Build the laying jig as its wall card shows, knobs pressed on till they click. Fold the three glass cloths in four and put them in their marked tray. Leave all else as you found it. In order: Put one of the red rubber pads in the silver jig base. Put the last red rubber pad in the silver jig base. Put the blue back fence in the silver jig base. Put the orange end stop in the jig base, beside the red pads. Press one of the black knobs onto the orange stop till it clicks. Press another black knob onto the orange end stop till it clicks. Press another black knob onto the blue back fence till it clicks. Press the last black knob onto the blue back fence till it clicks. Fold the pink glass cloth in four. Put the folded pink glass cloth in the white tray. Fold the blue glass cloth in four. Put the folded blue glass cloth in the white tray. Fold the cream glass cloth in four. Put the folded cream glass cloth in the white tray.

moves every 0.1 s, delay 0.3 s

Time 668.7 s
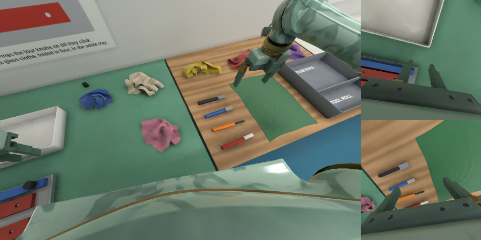C562 R568588339501600500599499517110e621545291 L381596274498600504593500536042e366519204 E490562

L497502549505499502500
L497503549505499503500
L496503548506499503500e507531538
L496502548506499503500
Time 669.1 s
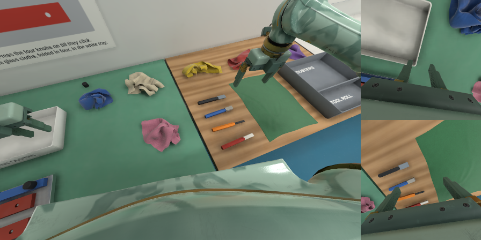C562 R568588339501600500599499517110e621545291 L381595293496599511593500537042e362537218 E490562

L496502548506499503500
L496502548506499503500
L496502548506499503500
L496502547506499503500
